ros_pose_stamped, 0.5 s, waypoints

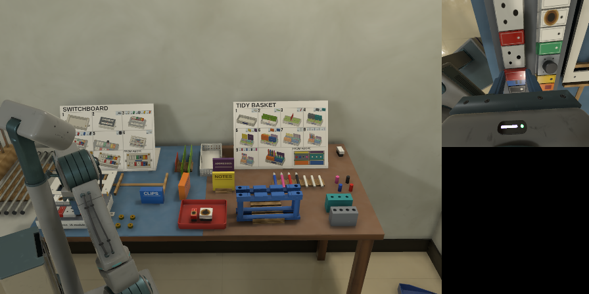R 12 506 73, 1 0 -100, 47 88 1, 43. Base. Camera -20 -776 1064, 37 76 -54, 89 -46 -2
pose: {position: {x: 0.0124, y: 0.5065, z: 0.0735}, orientation: {x: 0.242, y: 0.970, z: 0.003, w: 0.002}}
gripper: {position: 0.0426}
base: {forward: 0.0000, left: 0.0000, turn_left: 0.000}

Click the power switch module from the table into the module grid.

pose: {position: {x: 0.0128, y: 0.5060, z: 0.0651}, orientation: {x: 0.242, y: 0.970, z: 0.002, w: 0.002}}
gripper: {position: 0.0327}
base: {forward: 0.0001, left: 0.0000, turn_left: 0.000}
